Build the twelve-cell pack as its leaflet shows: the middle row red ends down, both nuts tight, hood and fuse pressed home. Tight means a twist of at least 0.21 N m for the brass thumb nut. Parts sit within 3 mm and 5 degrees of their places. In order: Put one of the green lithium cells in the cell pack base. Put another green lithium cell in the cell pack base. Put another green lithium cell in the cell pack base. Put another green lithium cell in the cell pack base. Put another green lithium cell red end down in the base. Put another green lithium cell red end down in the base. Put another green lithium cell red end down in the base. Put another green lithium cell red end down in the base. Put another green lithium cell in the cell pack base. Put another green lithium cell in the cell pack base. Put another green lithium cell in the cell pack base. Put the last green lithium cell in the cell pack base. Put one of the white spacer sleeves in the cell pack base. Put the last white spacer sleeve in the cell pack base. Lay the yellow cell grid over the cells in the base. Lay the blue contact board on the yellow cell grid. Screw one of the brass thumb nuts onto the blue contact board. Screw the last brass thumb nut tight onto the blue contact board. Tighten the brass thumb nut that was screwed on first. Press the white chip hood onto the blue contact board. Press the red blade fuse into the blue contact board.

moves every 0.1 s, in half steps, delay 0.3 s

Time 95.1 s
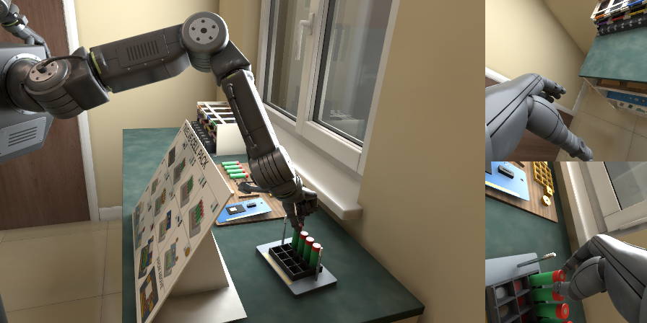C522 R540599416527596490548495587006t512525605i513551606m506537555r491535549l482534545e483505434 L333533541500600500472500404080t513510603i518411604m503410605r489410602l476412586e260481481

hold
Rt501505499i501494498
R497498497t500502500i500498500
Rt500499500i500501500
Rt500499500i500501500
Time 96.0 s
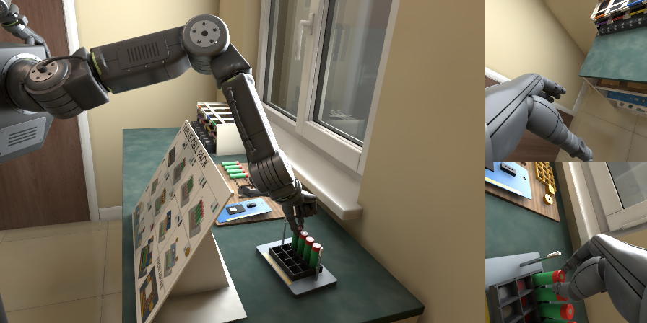C522 R540601416527596490548495587008t512524605i513552606m506537555r491535549l482534545e484506434 L333533542500600500472500404080t513510603i518411604m503410605r489410602l476412586e260481482

Rt500499500r500498503l501499503
Rm500499505r500498503
Rr500500502l501499502
Rm500499503r500500502l500500501
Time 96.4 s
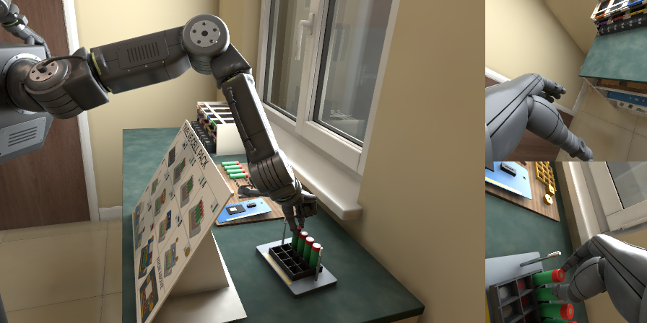C522 R540601416527596490548495587014t512520605i513557606m506538556r491534550l481534546e484506434 L333533542500600500472500404080t513510603i518411604m503410605r489410602l476412586e260481482

Rl500500502
Rm500500501r500500501
Rr500501501
hold
hold
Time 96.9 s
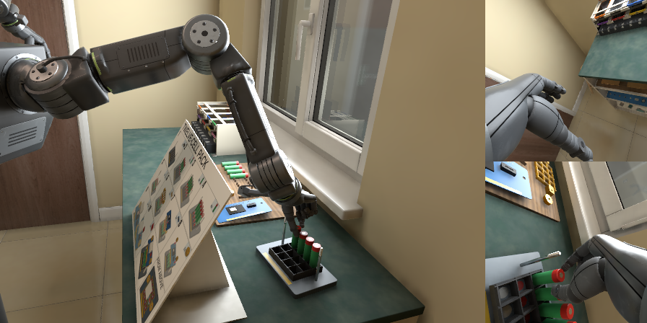C522 R540601416527596490548495587014t512521605i513558606m506537561r491533554l482533549e484506434 L333533542500600500472500404080t513510603i518411604m503410605r489410602l476412586e260481482

R496468499
R496438501
R488416521499496498500
R477416545499490498500e461440549
R464436577497482495500e457444556
R453464599497476495500e456454560
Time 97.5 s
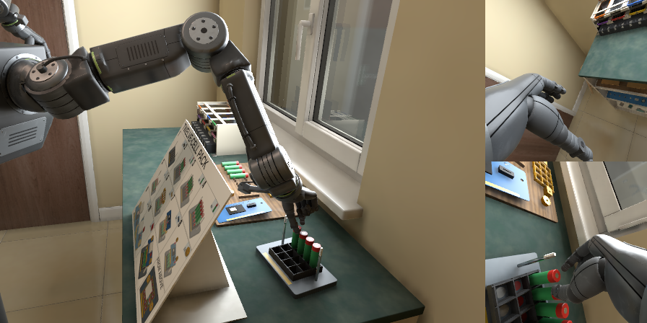C522 R540597416527596490548495587014t512521605i513558606m506536562r491534555l482533550e483504435 L333533541500600500472500404080t513510603i518411604m503410605r489410602l476412586e260481482

R446486616495472495500e455464564
R442498623495470495500e455472564
R441506627495468495500e455480562
R441512627497468495500
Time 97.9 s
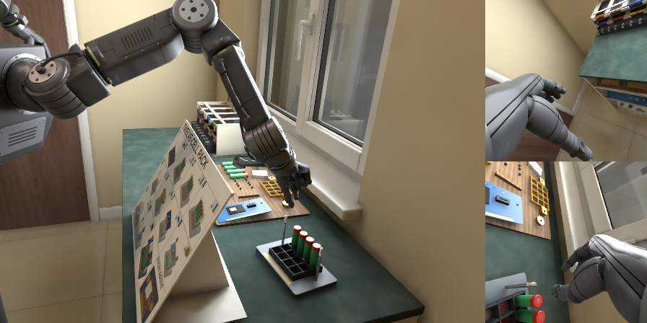C522 R536586426530595491541495591014t512521605i513558606m506536562r491534555l482533550e476495444 L333533542500600500472500404080t513510603i518411604m503410605r489410602l476412586e260481482

R442518625497468495500e456504575
R442524623497468495500e449530600
R442528623498468493500e437556619
R442532623500468494500e432564616
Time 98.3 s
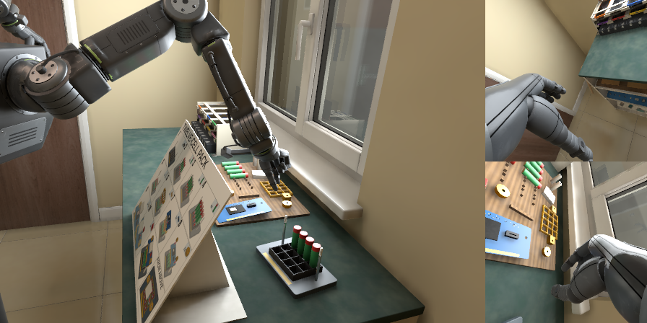C522 R527587446535594494526497597014t512521605i513558606m506536562r491534555l482533550e469491454 L333533542500600500472500404080t513510603i518411604m503410605r489410602l476412586e260481481

R442534625500466494500e429562603
R442534623500464494500e427560589
R443534621500462492500
R441534620500462492500
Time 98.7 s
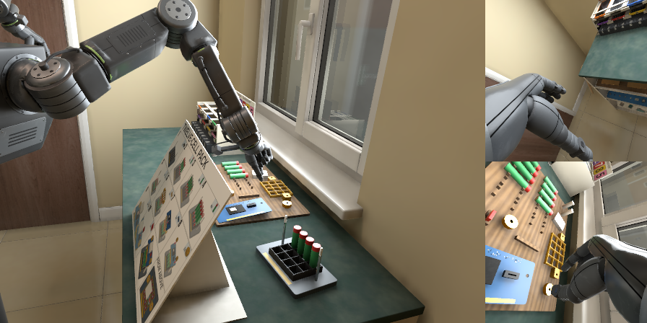C522 R519591466539592498508498600014t512521605i513558606m506536562r491534555l482533550e460497471 L333533542500600500472500404080t513510603i518411604m503410605r489410602l476412586e260481481

R444534617500464492500
R446536616500466492500
R451540607500472492500
R454544597500478494500e446554537
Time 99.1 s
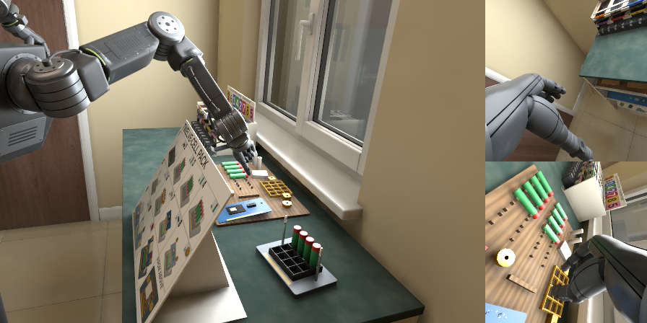C522 R510596486542590506488499599014t512521605i513558606m506536562r491534555l482533550e449506484 L333533542500600500472500404080t513510603i518411604m503410605r489410602l476412586e260481481

R460546582501486496500
R469542566e474538518
R478530542e490520507
R488516521
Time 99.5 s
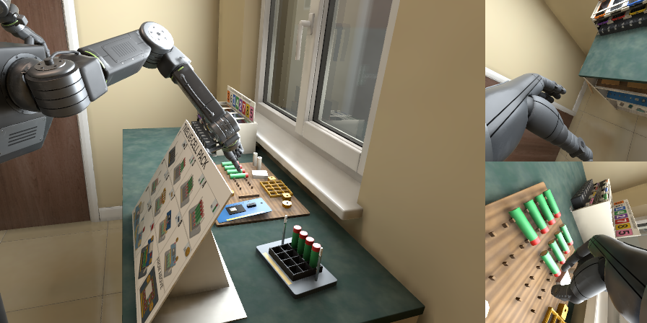C522 R502602504545589513472500596014t512521605i513558606m506536562r491534555l482533550e440512490 L333533542500600500472500404080t513510603i518411604m503410605r489410602l476412586e260481481

hold
hold
hold
hold
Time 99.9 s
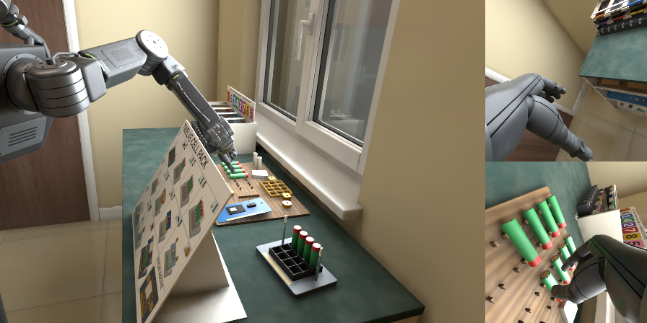C522 R498608513545588514469500595014t512521605i513558606m506536562r491534555l482533550e436517493 L332533542500600500472500404080t513510603i518411604m503410605r489410602l476412586e260481481

hold
hold
R503500497
hold
R503500497
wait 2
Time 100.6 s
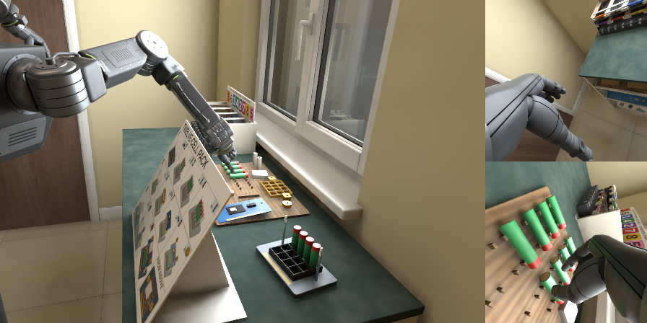C522 R498608514545588515469500595014t512521605i513558606m506536562r491534555l482533550e436517493 L332533542500600500472500404080t513510603i518411604m503410605r489410602l476412586e260481481

hold
R501512498e499520504
R501526498e498534506
R501534498e496542507
R500534500e498544506
R501524498e499534504
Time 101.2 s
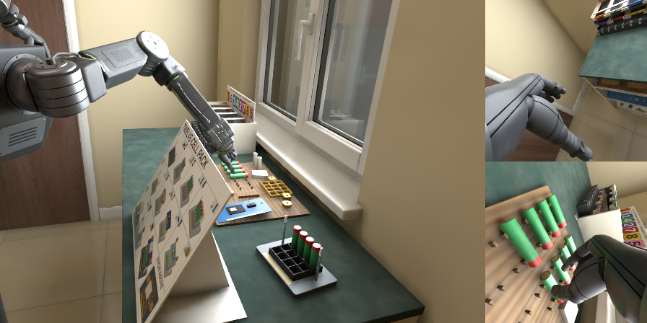C522 R498608513545588514469500595014t512521605i513558606m506536562r491534555l482533550e437517493 L333533542500600500472500404080t513510603i518411604m503410605r489410602l476412586e260481481

hold
Ri499501500
hold
R500502500t500500499i499502499
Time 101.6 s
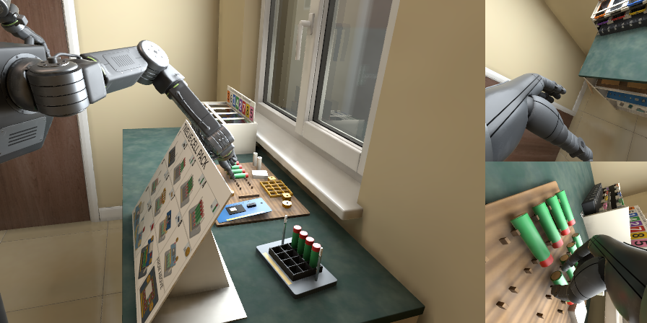C522 R498614513545588514469500595014t512521605i513557606m506536562r491534555l482533550e436524494 L333533542500600500472500404080t513510603i518411604m503410605r489410602l476412586e260481481

hold
Rt501501500i500498500
Rt501500500
Ri500498501
Ri501496500
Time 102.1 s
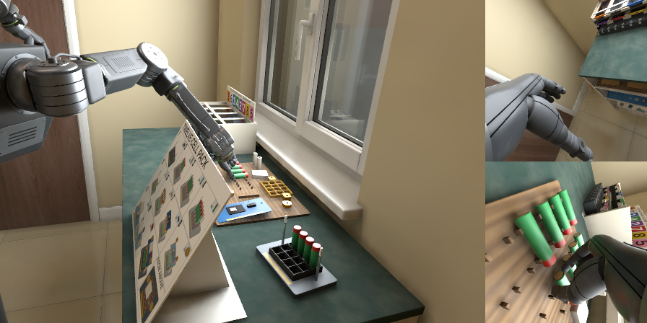C522 R498614513545588515469500595013t512520604i513556605m506536562r491534555l482533550e436525494 L332533542500600500472500404080t513510603i518411604m503410605r489410602l476412586e260481481

Ri501495500
Rt500502500i500498500
Rt500505499i500497499m500500499r500500499l500500499
Rt500506499i500496499m500500498r500500498l500500498
hold
Rm500500498r500501498l501500498
Rt499503500
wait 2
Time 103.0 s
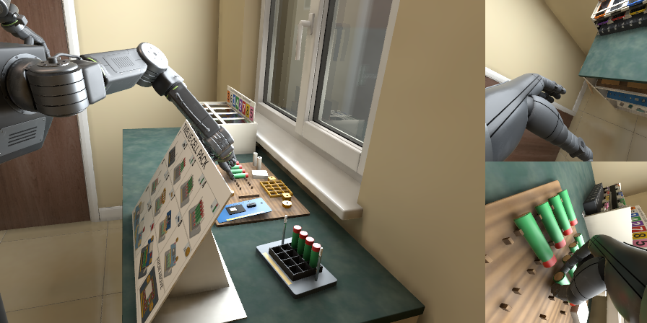C522 R498615514545588514469500595010t514522604i513552606m506537560r492534553l482533548e436525494 L332533542500600500472500404080t513510603i518411604m503410605r489410602l476412586e260481481

hold
R502498499
R502496499
R502492499
R504488499
R506482500
R510474501t500504499i501496499m500500499
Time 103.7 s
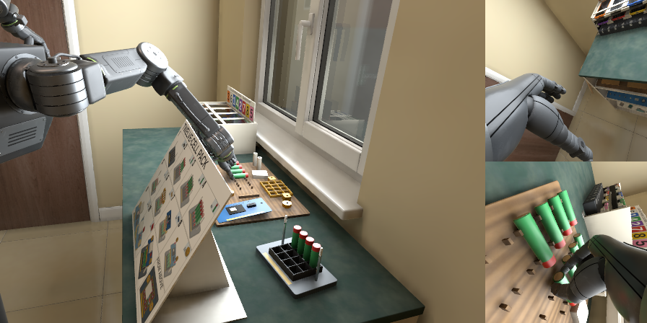C522 R498614514545588514469500595010t514522605i513552606m506537559r492535552l482533547e436524494 L332533542500600500472500404080t513510603i518411604m503410605r489410602l476412586e260481481

R512468501
R515464504
R519464505i500497499
R525466507
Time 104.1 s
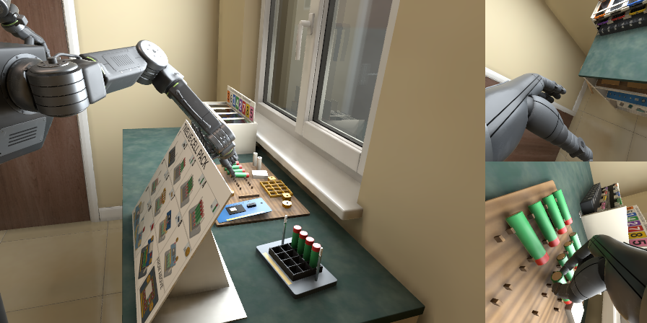C522 R499611514545588514469500595007t513524604i513550605m506537559r492535552l482533547e436523494 L333533542500600500472500404080t513510603i518411604m503410605r489410602l476412586e260481481

R529470506
R531474507
R531476507t499500500
R522472504502506492500t499502501i500499501m499500504r500499503l500500503
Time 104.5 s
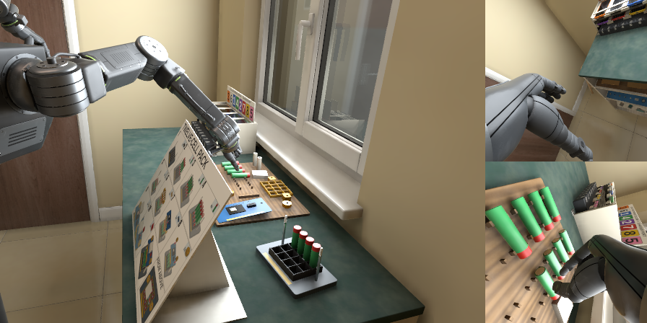C522 R503606515545588515469500595004t513526604i513548604m506537558r492535552l482533547e436520493 L332533542500600500472500404080t513510603i518411604m503410605r489410602l476412586e260481481

R512466503504510485500e480478503
R502462501506514479500t500503501i500497501e477464502
R498464499506514479500t500505500i501496500m500500501e477460500
R496474499504510485500t500505500i501495500e486468498
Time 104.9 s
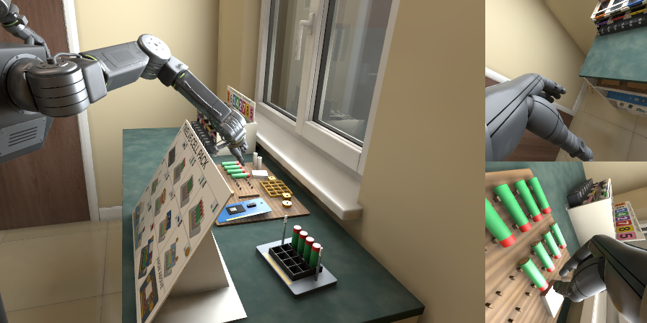C522 R507602516547587514470500596002t513527604i513547605m505536560r492534554l482533549e438519492 L333533542500600500472500404080t513510603i518411604m503410605r489410602l476412586e260481481

R499486498t500506500
Rt500505500
Rt500504499i500496499
Rt500504498m500500499r500500499l500500499
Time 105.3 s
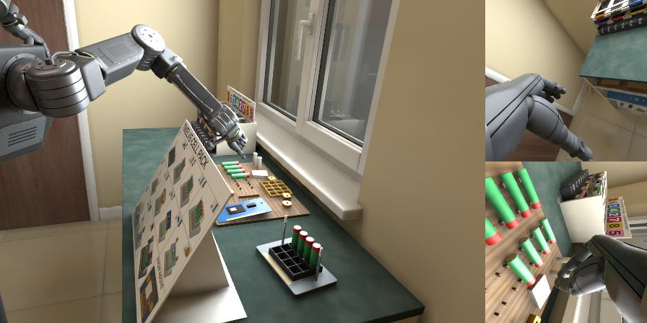C522 R507597516556582513477500597000t513532605i514544606m505536562r492534555l482533550e434513492 L332533542500600500472500404080t513510603i518411604m503410605r489410602l476412586e260481481

Rt500504498m500500498l500500498
Rt501505499r500500499
R501492498t500501500i500500499
R501486498t500494500i499508501m500500501l500500501e506482493
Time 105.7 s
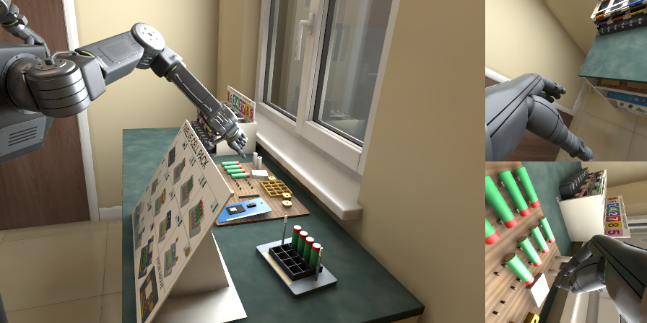C522 R508597516557581513477500597000t512533605i514542605m505536562r492534555l482533550e434512492 L333533542500600500472500404080t513510603i518411604m503410605r489410602l476412586e260481481

R499484498t500488499i498514500m500500502r500500501e506482493
Rt500488500i499514500e504486495
hold
R501498498i500504500
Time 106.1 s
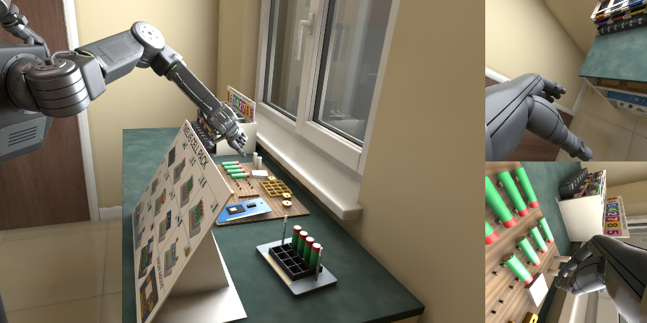C522 R508595516557581513477500597000t512531605i513547606m505536561r492534554l482533549e434511492 L333533542500600500472500404080t513510603i518411604m503410605r489410602l476412586e260481481

hold
hold
R499516498498496506500
R497534497497494510500e516530502
R497550497496490513500e519550505
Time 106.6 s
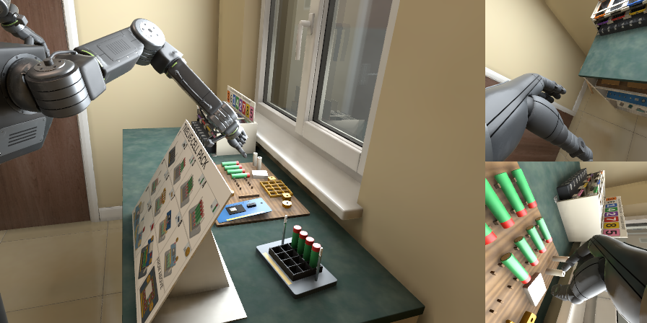C522 R507595516557581513477500597014t512521605i513558605m505537562r492533555l482533550e435509491 L332533542500600500472500404080t513510603i518411604m503410605r489410602l476412586e260481481

R497556497496490515500e514562508
R497554495496490515500e512568508
R497550495498490516500e513562504
R497534497e515540500
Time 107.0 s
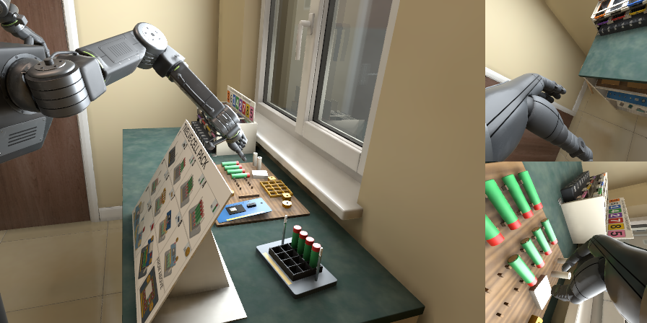C522 R507598516554583513475501597014t512520605i513558605m505537562r492533555l482533550e437513492 L332533542500600500472500404080t513510603i518411604m503410605r489410602l476412586e260481481

R497518497e506520500
hold
hold
hold
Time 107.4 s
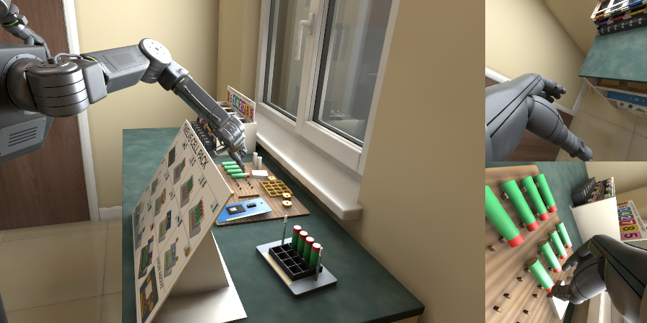C522 R507607516545588514470500595014t512520605i513558605m505537562r492533555l482533550e439522492 L333533542500600500472500404080t513510603i518411604m503410605r489410602l476412586e260481481

hold
R501514498
R501528498498500499500e501534502
R501536498e499546504
R501536498e495548503
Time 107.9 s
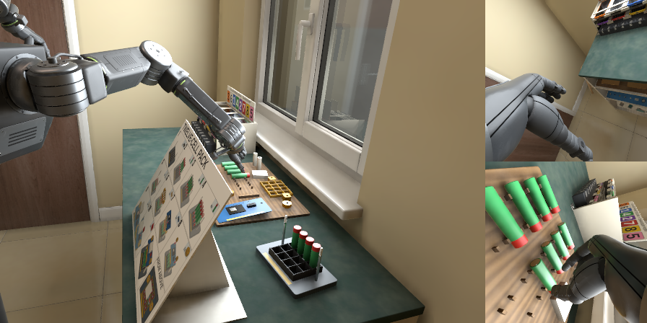C522 R506608516545588515469500595014t512520605i513558605m505537562r492533555l482533550e439523492 L332533542500600500472500404080t513510603i518411604m503410605r489410602l476412586e260481481

R499524498
R499512498
hold
hold
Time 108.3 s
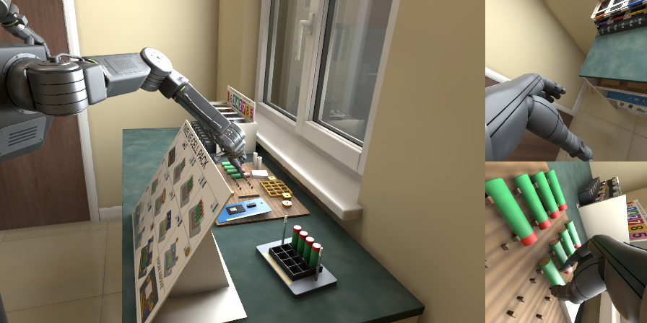C522 R506613516544588514469501595014t512520605i513558605m505537562r492533555l482533550e439528493 L333533542500600500472500404080t513510603i518411604m503410605r489410602l476412586e260481481

hold
hold
Rt500505500i500498500
Rt500507500i500496500
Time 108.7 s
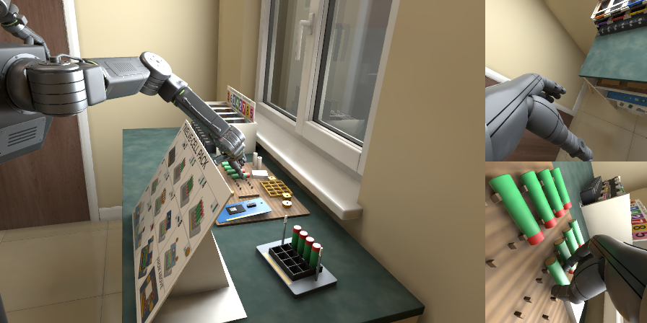C522 R506614516545588514469500595014t512520605i513557605m505537562r492533555l482533550e438530493 L332533541500600500472500404080t513510603i518411604m503410605r489410602l476412586e260481481

Rt500507499i500496500
Ri500495500
Rt500501499i500495500
Rt500503499i500498499
